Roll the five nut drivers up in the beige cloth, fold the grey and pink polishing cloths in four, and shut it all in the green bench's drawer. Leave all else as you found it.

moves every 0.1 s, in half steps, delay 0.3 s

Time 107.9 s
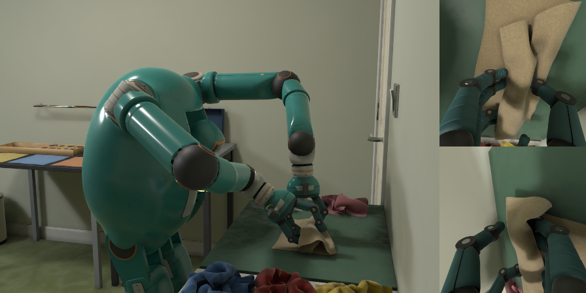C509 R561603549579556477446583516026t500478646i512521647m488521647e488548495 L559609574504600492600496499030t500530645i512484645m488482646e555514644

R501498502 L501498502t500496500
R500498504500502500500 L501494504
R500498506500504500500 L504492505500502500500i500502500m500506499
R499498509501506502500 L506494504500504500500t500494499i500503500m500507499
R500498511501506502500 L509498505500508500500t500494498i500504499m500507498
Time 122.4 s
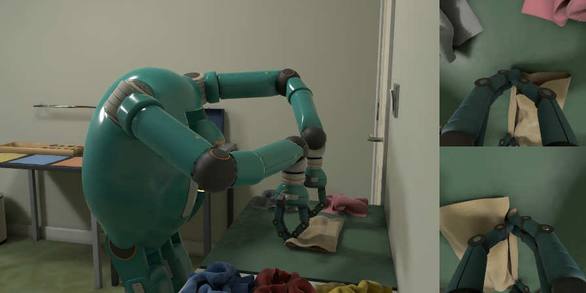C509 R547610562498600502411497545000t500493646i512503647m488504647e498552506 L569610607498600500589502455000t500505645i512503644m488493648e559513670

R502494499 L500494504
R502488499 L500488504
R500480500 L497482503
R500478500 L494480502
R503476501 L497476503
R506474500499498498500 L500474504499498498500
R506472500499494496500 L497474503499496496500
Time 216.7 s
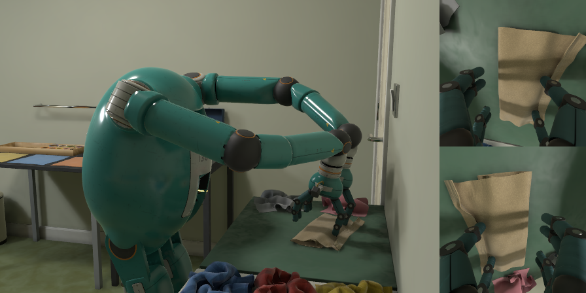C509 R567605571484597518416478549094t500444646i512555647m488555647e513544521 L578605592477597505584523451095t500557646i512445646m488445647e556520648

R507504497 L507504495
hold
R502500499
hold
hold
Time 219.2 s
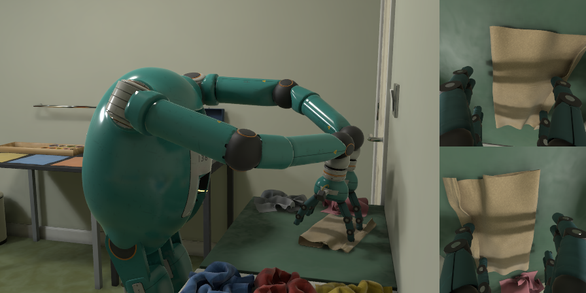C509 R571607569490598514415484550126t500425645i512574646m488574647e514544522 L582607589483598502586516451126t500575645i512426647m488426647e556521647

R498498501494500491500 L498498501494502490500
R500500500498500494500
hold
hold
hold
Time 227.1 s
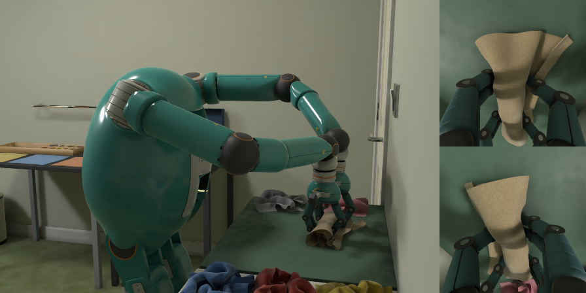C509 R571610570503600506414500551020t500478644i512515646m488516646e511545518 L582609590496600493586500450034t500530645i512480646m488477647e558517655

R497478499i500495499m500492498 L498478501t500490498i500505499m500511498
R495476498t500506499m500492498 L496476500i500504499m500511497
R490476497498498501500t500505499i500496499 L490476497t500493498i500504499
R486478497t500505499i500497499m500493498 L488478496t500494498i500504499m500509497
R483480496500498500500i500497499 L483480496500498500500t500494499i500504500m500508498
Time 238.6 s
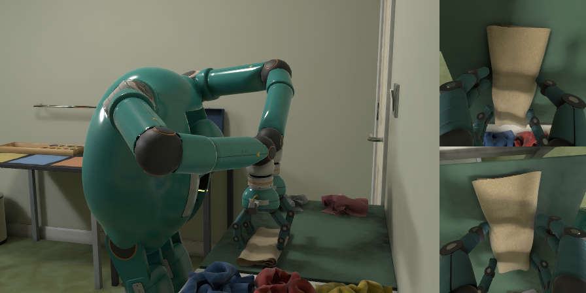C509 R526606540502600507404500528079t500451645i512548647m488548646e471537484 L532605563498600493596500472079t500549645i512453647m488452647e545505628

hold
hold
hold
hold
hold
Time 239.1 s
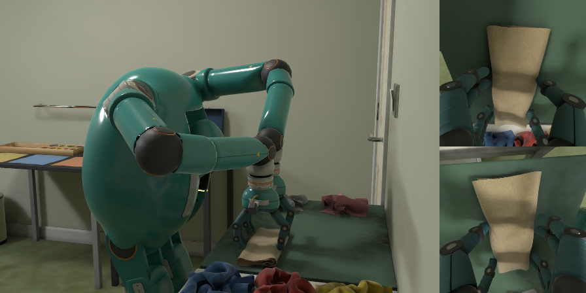C509 R526606540502600507404500528079t500451645i512548647m488548646e471537484 L532605563498600493596500472079t500549645i512453647m488452647e545505628

hold
hold
R500502500 L498502501
hold
hold
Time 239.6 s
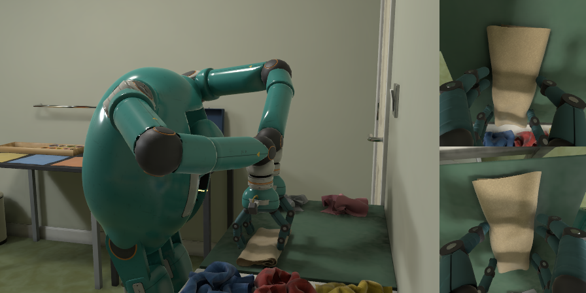C509 R526606540502600507404500528079t500451645i512548647m488548646e471537484 L532605563498600493596500472079t500549645i512453647m488452647e545505628

hold
hold
hold
hold
hold
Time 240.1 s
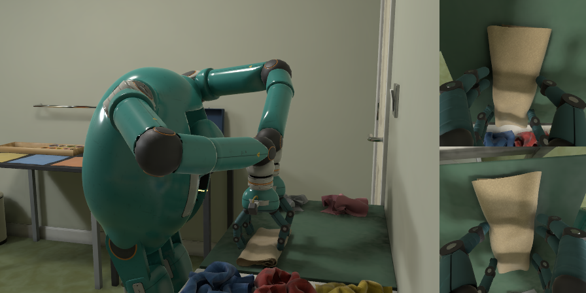C509 R526606540502600507404500528079t500451645i512548647m488548646e471537484 L532605563498600493596500472079t500549645i512453647m488452647e545505628

hold
hold
hold
hold
hold
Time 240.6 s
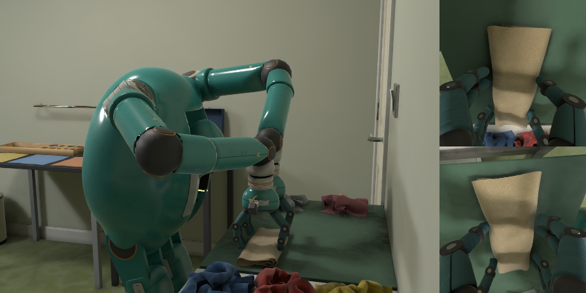C509 R526606540502600507404500528079t500451645i512548647m488548646e471537484 L532605563498600493596500472079t500549645i512453647m488452647e545505628

hold
R500496500t500496500i500504500m500504500 L503496501t500504500i500496500m500496500
R500492500t500494500i500506500m500506500 L503492501t500506500i500493500m500494500
R502488499 L502488499
R502490499 L500490500
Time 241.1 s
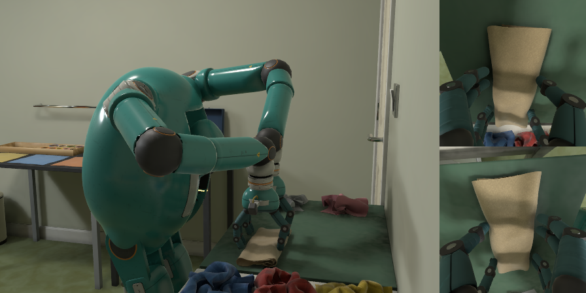C509 R526606540502600507404500528080t500451645i512548647m488548646e471537484 L532605563498600493596500472080t500549646i512452647m488452647e545505628

R502494499 L500494500
hold
hold
hold
R500490500 L500484500
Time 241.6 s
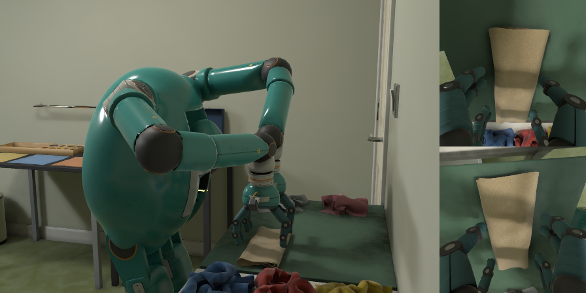C509 R526604540502600507404500528091t500445645i512553647m488554647e472536484 L533603563498600493596500472091t500555646i512446647m488446647e545504628

R500482500 L502468499
R502474499 L503456503
R502470499 L503454512
R501462502 L507452529504500499500
R501458504498500501500 L512454547506500500500
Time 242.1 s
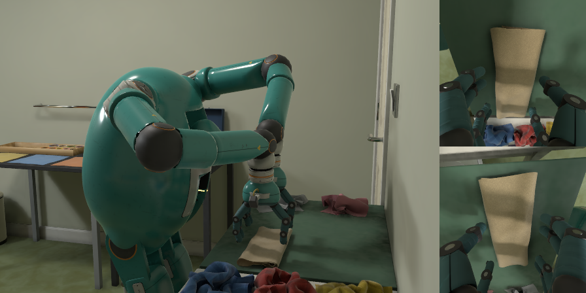C509 R526600540502600507404500528091t500445645i512553647m488554647e472534483 L533597563499600493596500472091t500555646i512446647m488446647e545500630

R503456507494500502500 L514456559506500500500
R504456511493500503500 L517458566508500499500
R505458517493500503500 L518462568
R504464522493500503500 L517468571506500500500
R506474532 L518476574
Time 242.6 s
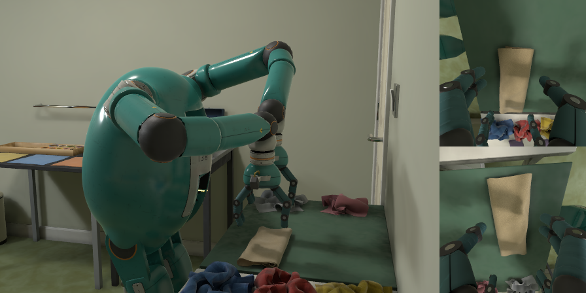C509 R527589541501600503404500528091t500445645i512553647m488554647e475529484 L536585576500600498596500472091t500555646i512446647m488446647e547489641

R509482539 L522484577
R509488544 L522490577
R509490544 L520490578
R509490544 L522490577e499482575
R509488544 L522490577
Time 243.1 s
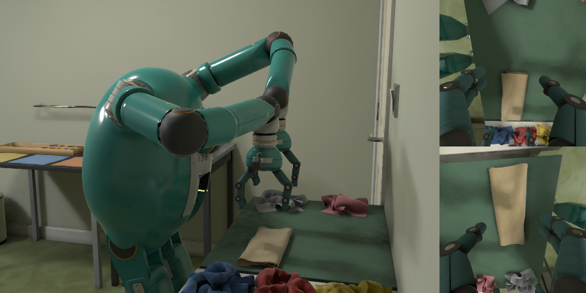C509 R529583550500600500404500528091t500445645i512553647m488554647e485529489 L541579596500600500596500472091t500555646i512446647m488446647e550482660

R509488544 L519490576
R508492542 L520490572
R508492538 L519492566
R506492532 L516492556
R506494526 L511494545
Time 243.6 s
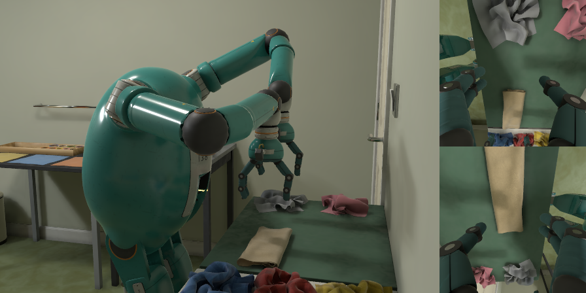C509 R531580562500600500404500528091t500445645i512553647m488554647e496529496 L547576617500600500596500472091t500555646i512446647m488446647e549479681

R504496520 L509496535
R503498512 L505498519
R501498504
hold
hold
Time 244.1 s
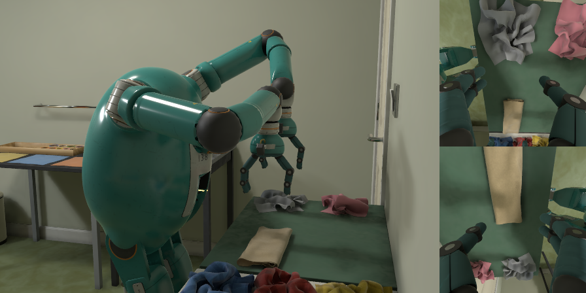C509 R532578568500600500404500528091t500445645i512553647m488554647e501529501 L550574628500600500596500472091t500555646i512446647m488446647e547479693

L500500500
Rt500508500i500496500m500496500 Lt500493500i500503500m500504500
R500502506500504500500t500516500i500488500m500488500 L503500501t500486500i500511500m500512500
R501504513500510500500m500488500 L506500500m500512500
R501504519498514501500t500508500i500488500m500488500 L509502501500502500500t500492500i500511500m500512500
R502504523498518501500i500488500m500488500 L509502501i500511500m500512500
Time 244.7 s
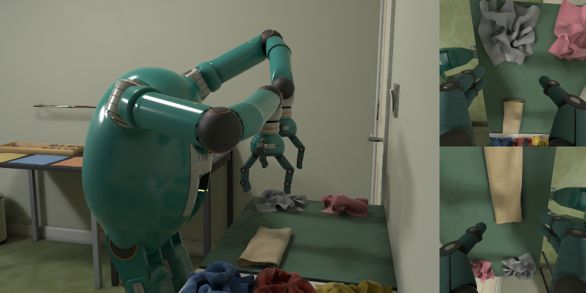C509 R532578568500600500404500528086t500449645i512552647m488552646e501529501 L550574628500600500596500472087t500552646i512447647m488448647e547479693

R502506527500520500500t500501500i500488500m500488500 L510502503500502500500t500498500i500512500m500512500
R501508530500522500500t500505500i500488500m500488500 L511502502500504500500t500496500i500512500m500512500
R502508532500524500500t500511500i500488500m500488500 L513502501t500489500i500512500m500512500e499498498
R503508535500526500500t500512500i500488500m500488500 L515502500500504500500t500488500i500513500m500512500
R502508538500528500500t500512500i500488500m500488500 L515502500t500488500i500513500m500512500
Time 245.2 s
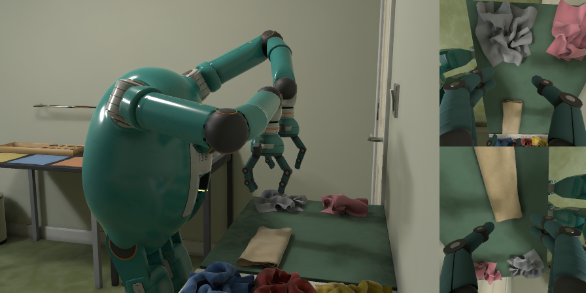C509 R532579574500600500410500543056t500460645i512534647m488534647e506531506 L552575628500600500595500470058t500541646i512464647m488466647e547480693

R503510540500530500500t500512500i500494500m500495500 L516504502500504500500t500488500i500506500m500505500
R503510542500532500500t500510500i500495500m500495500 L518502502499504498500t500489500i500506500m500505500
R504510543500532500500t500503499i500496499m500497499 L518502502499504498500t500496499i500504499m500503499
R503510542499532498500t500503500i500498500m500498500 L517504500500504500500t500497500m500502500
R502510542499532498500t500503499i500497499m500498499 L517504500500504500500t500497499i500503499m500502499
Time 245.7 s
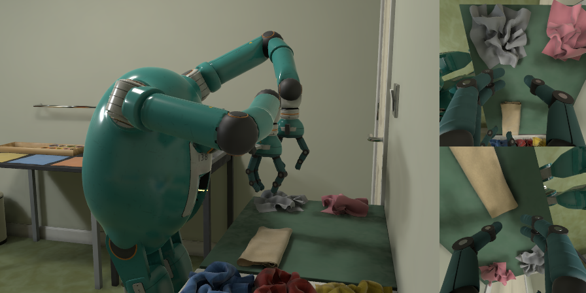C509 R533582584499600500424500565025t500477646i512519647m488519647e512534515 L556576629500600500594500467027t500524646i512480647m488481647e547481693

R502510542500532500500t500508498i500495498m500495499e522496534 L518504502500504500500t500492498i500505499m500505499
R503510542502532499500t500501500i500499500m500499500e521482532 L518502502500504500500t500499500i500501500m500501500
R503510542502532499500i500502501m500501501e518488534 L518502502500504500500t500496499i500503499m500503499
R503510542500534500500 L517502500500504500500t500502501i500497501m500498501
R502512538500532500500 L518504502500504500500
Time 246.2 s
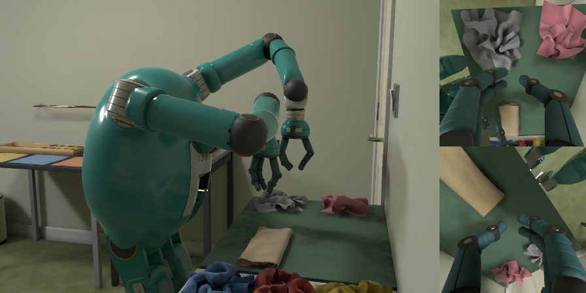C509 R533584595500600499444500583015t500483645i512515646m488516646e516535523 L561576629500600500593500464017t500518645i512484646m488484646e548482693

R501514536500532500500i500501500 L518504502500504500500
R500516534500532500500 L518502502500504500500i500499500
R500516534500532500500 L518502502500504500500m500499500
R500514534499532498500 L518504502499504498500
R501514536499532498500 L515506500499504498500
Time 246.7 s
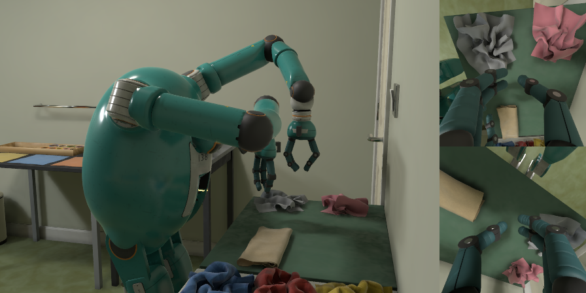C509 R534588607499600500475500597017t500482645i512517647m488517647e521536534 L566577629500600500592500460017t500518645i512483647m488484647e549484693

R501514536502532499500 L514508503500504500500
R500514534502532499500 L514508503500506500500
R500514534500532500500 L511510502500506500500
R500514534500532500500 L510510503500506500500
R502514532499530498500 L508512503500506500500
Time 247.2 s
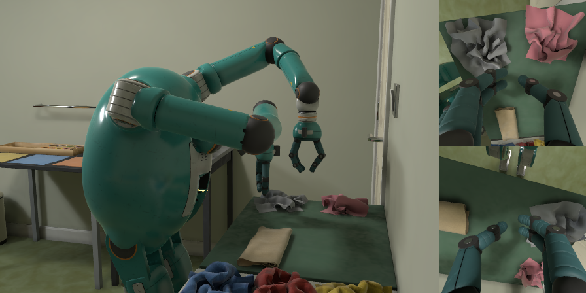C509 R534592616500600500506500600017t500482645i512517647m488517647e522539543 L570579630500600500590500456017t500518645i512483646m488483647e550486693

R502514532499528498500 L508512503500506500500
R502512527500524500500 L506512504500504500500
R501512525502522499500 L506510504500504500500
R502516521502520499500 L505510502500504500500
R501522519500516500500 L504508500
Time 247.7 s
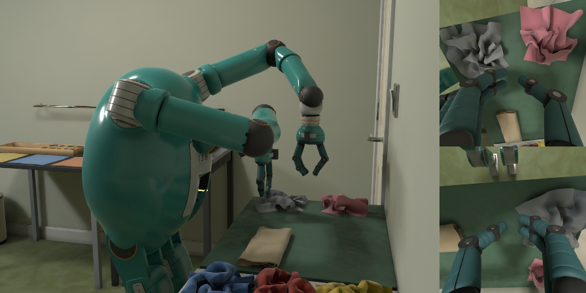C509 R534596625500600500533500594017t500482645i512517647m488517647e523542552 L573582631500600500587500451017t500518645i512483646m488483647e551489693

R503528514500514500500 L503508501500502500500
R503528512500512500500 L503506501
R502518506 L503504501500502500500
R501506502
hold
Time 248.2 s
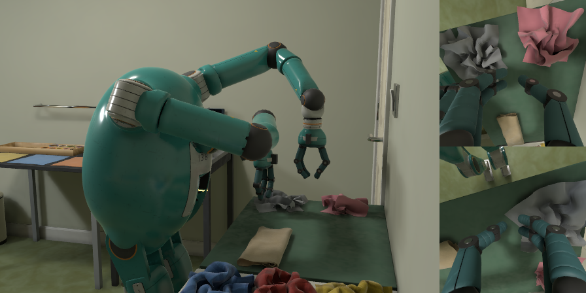C509 R535601630500600500549500587017t500482645i512517647m488517647e522546556 L574584631500600500586500449017t500518645i512483646m488483647e552490693

hold
R500508500
R500516500
R500522500
R500524500
R500524500
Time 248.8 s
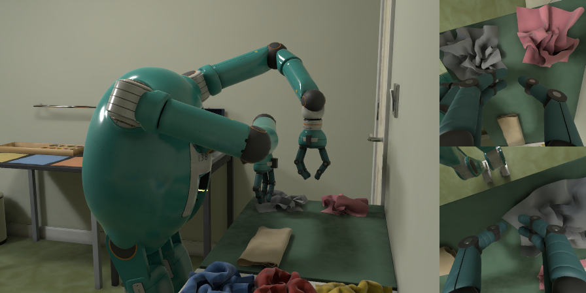C509 R535603631500600500550500587017t500482645i512517647m488517647e522547557 L574584631500600500586500448017t500518645i512483646m488483647e552490693

R501520502
R501512502
R500504500
hold
R500500500500502500500
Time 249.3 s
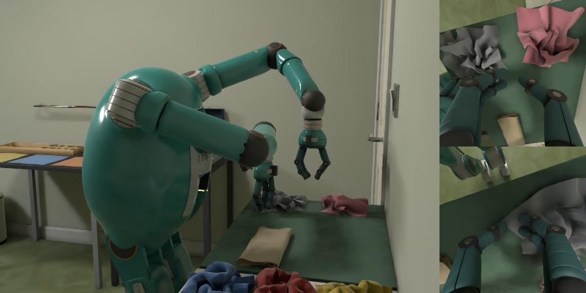C509 R535610631500600500550500587017t500482645i512517647m488517647e521550557 L574584631500600500586500448017t500518645i512483646m488483647e552490693

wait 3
R500502500
R500504500
R500506500
Rm500501500
R499506498
hold
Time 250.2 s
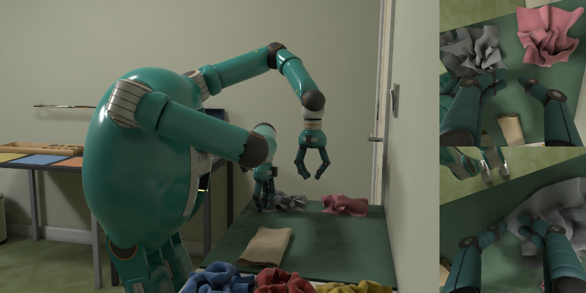C509 R535610631500600501550499586017t500482645i512516646m488516646e520550557 L574584631500600500586500448017t500518645i512483646m488483647e552490693

Ri500502501
Rm500502501
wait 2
Rt500504501i500496501m500497501
hold
Rt500505500m500496500
Rt500506500i500495500m500495500
R499504498t500506500i500495500m500495500
Rt500505500i500495500
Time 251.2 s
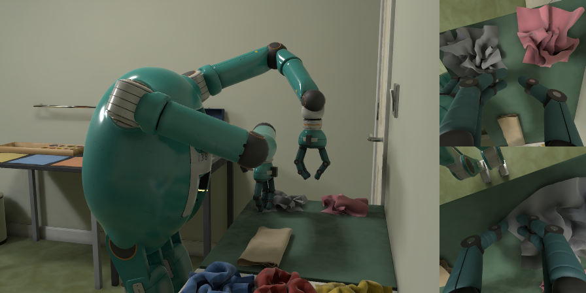C509 R535610631500600501550499586011t500485646i512513647m488514647e520550557 L574584632500600500586500448017t500518645i512483646m488483647e552490693

Rt500506499i500495500m500496500
R499506498t500506499i500495500m500496500
Rt500505500i500496500m500496500
Rt500505500i500496500m500496500
Rt500501500i500495500m500495500
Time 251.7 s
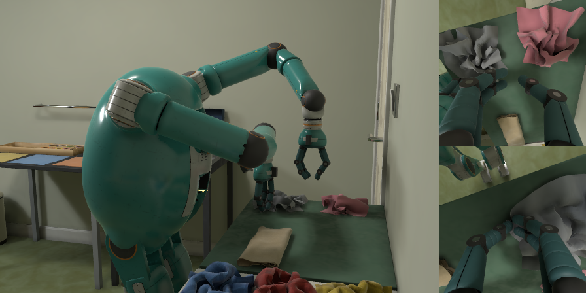C509 R535610631500600501550499586000t500493646i512506646m488508646e520550557 L574584631500600500586500448017t500518645i512483646m488483647e552490693

R499506498t500505498i500497499m500496499
R499506498t500514493i500490495m500490495
Rt500522488i500485492m500484492
R499504498t500524486i500484491m500482491
hold
Ri500489494
Rt500518489
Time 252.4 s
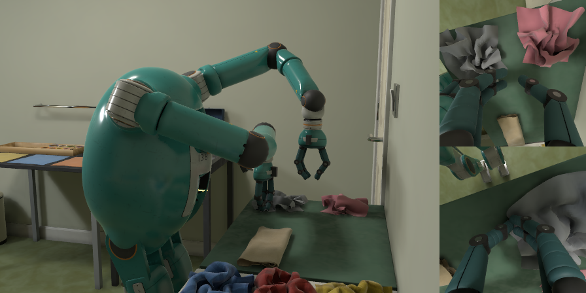C509 R535610631500600500550500586000t500494646i512502646m488508647e521550557 L574584631500600500586500448017t500518645i512483646m488483647e552490693

R500504500t500515491i500491495m500488494
R500504500
R500504500
R500506500
hold
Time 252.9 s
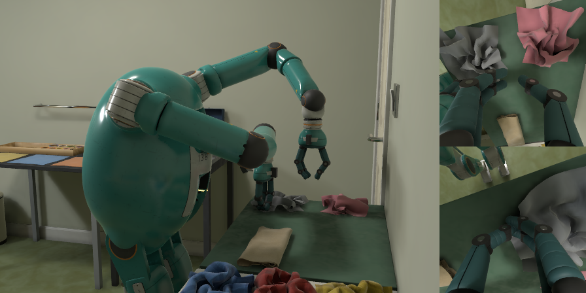C509 R535610631500600500550500586000t500502643i512497643m488501645e520550557 L574584631500600500586500448017t500518645i512483646m488483647e552490693

hold
R499494496 L500498500
R496486491
R494478485500498500500
R491474482500496500500
R489478477500492500500
R486484471500488500500
R483488468500484500500
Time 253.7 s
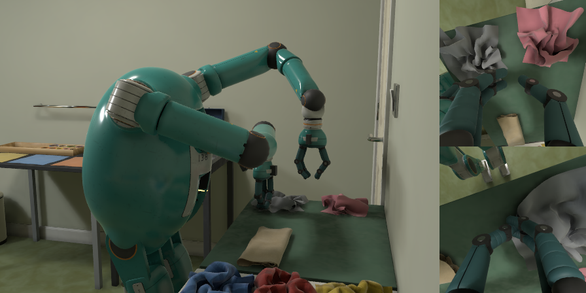C509 R534607629500600500549500587000t500502643i512498643m488501644e521549554 L574584631500600500586500448017t500518645i512483646m488483647e552490693

R483488468500484500500
R483488468498484501500t500498500i500502501m500501500
R485488467498484501500
R485488467500484500500t500500499i500501501m500499500
R483490468501484502500t500507496i500496498m500494497
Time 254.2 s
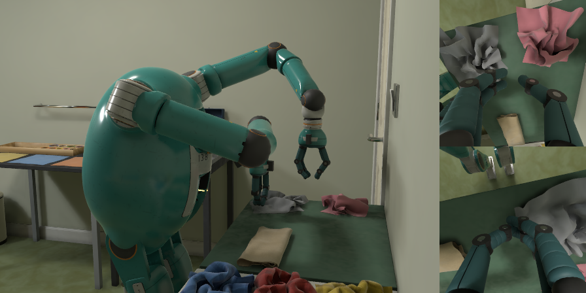C509 R531603622501600501540499592000t500502643i512498643m488501644e521547547 L574584631500600500586500448017t500518645i512483646m488483647e552490693

R485490472499484503500t500503498i500499500m500498499
R487490473498486501500t500498501i500504502m500502501
R489492478500490500500t500495502i500506503m500504502
R492494484500492500500t500495501m500504501
R494498491i500506503m500504501
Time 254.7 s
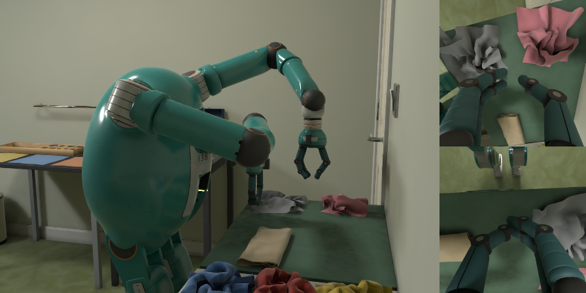C509 R526600612500600500524500597000t500500643i512498644m488501645e519545537 L574584631500600500586500448017t500518645i512483646m488483647e552490693

hold
hold
Rt500496501
Ri500507503
Rt500495501m500505502
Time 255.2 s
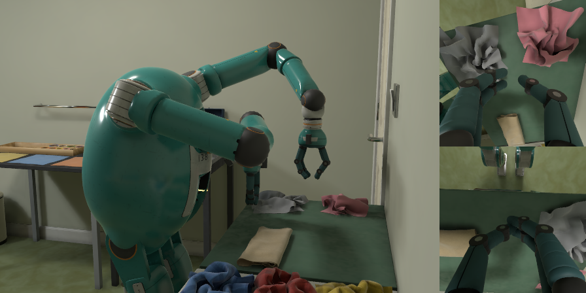C509 R525599609500600500519500598000t500499643i512499644m488502645e519544535 L574584631500600500586500448017t500518645i512483646m488483647e552490693

R501500502t500493501i500510503m500507502
R502500506500504500500t500484502i500519504m500515502
R506500509500508500500t500475503i500528505m500523503
R506502510500510500500t500473502i500528505m500520501
R505502513500512500500t500484500i500518501m500513500
R506504515500514500500t500494500i500508500m500505500
R506504515500514500500t500500501i500503500m500501500
R507504517500516500500i500499500
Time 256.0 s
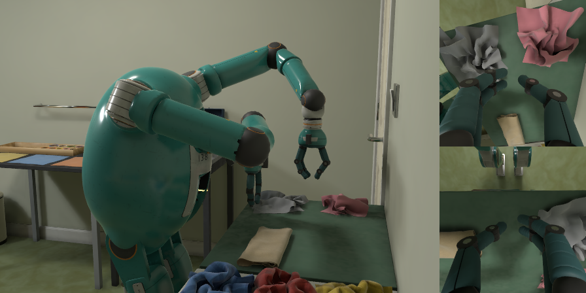C509 R525599611500600500524500597026t500477645i512520648m488521648e519545536 L574584631500600500586500448017t500518645i512483646m488483647e552490693

R509502518500516500500t500502501
R509502518500516500500m500499499
R507504519500518500500t500502500i500499499
R507504519502518499500i500499499
R507504519502518499500
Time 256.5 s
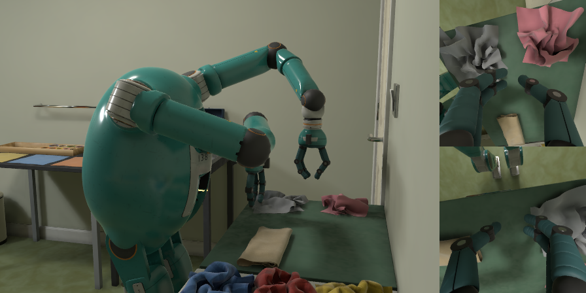C509 R528600616500600500539500592036t500472645i512526647m488526647e520546542 L574584631500600500586500448017t500518645i512483646m488483647e552490693

R507502519500516500500i500499500
R509502518500516500500t500501500m500499500
R509502518500518500500i500499500
R507504519500518500500
R507504519500516500500
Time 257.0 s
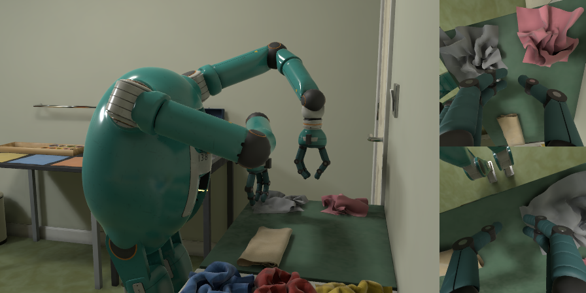C509 R530601621500600500553500585034t500474645i512525647m488525646e521548547 L574584631500600500586500448017t500518645i512483646m488483647e552490693

R508504520502516499500
R510504520502518499500
R509510522500518500500
R509518524500516500500
R509524522499512498500
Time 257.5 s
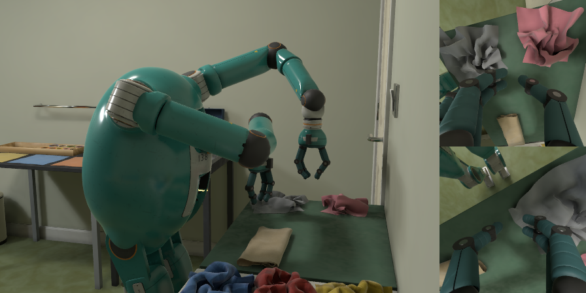C509 R532602626500600501567500575032t500475645i512524647m488524646e521549552 L574584631500600500586500448017t500518645i512483646m488483647e552490693

R508526514499506498500
R503526507500502500500
R503524501
R500516500
hold
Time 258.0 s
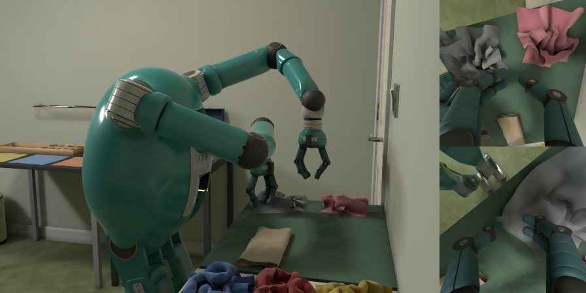C509 R534607631500600500574500567032t500475645i512524647m488524646e520552557 L574584632500600500586500448017t500518645i512483646m488483647e552490693

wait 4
R500502500
R500504500
R500506500
hold
hold
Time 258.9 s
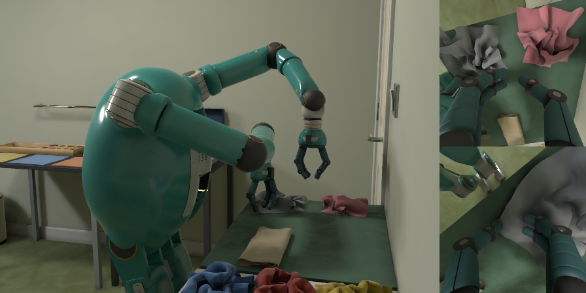C509 R534610631500600501574499567032t500475645i512524646m488523646e519553557 L574584631500600500586500448017t500518645i512483646m488483647e552490693

hold
Rm500501501
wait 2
Rt500504500i500496500m500496500
hold
Rt500504500
Rt500504500i500496500m500496500
Rt500504501i500496501m500496501
Rt500504501
Rt500505500i500496500m500496500
Rt500506500i500495500m500495500
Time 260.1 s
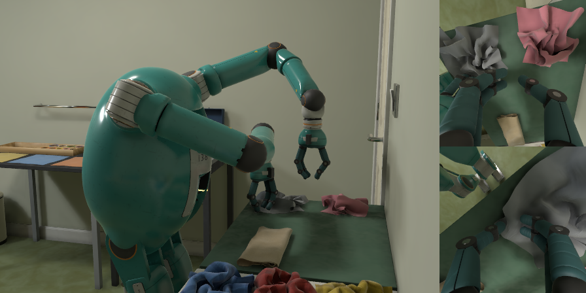C509 R534610631500600501574499567021t500480645i512519646m488518646e519553557 L574584631500600500586500448017t500518645i512483646m488483647e552490693

Rt500506499i500495500m500495500
Rt500506499i500496500
Rt500505500i500496500m500496500
Rt500505500i500496500m500496500
Rt500504500i500496500
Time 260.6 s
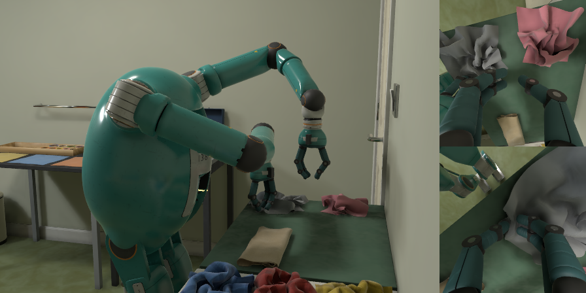C509 R534610631500600501574499567007t500488645i512513646m488512646e519553557 L574584631500600500586500448017t500518645i512483646m488483647e552490693

Rt500505500i500496501m500496501
Rt500505500i500496500m500496500
Rt500505500i500496500m500496500
Ri500494500m500494500
Rt500502499
